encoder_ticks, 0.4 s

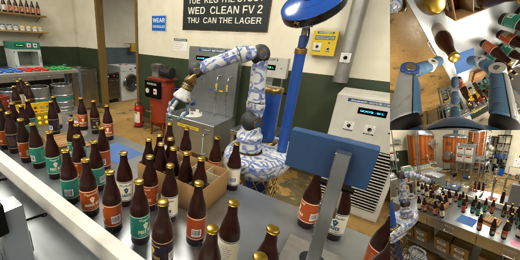R joints 30 -6 -17 119 -1 43 -2, 341 -307 266, 29 -29 -91, 65 -64 41, 52, tips 0 -34 146, 30 17 147, -29 17 147. Torso joints 585. Base. Camera 1250 480 632, -77 -54 -34, -59 80 5
2384,1974,1850,3396,2033,2540,2028,52,0,-34,146,30,17,147,-29,17,147,585,0,0,2048

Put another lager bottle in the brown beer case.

2381,2025,1850,3442,2045,2443,2026,36,0,-26,145,20,12,144,-19,11,144,585,0,0,2048
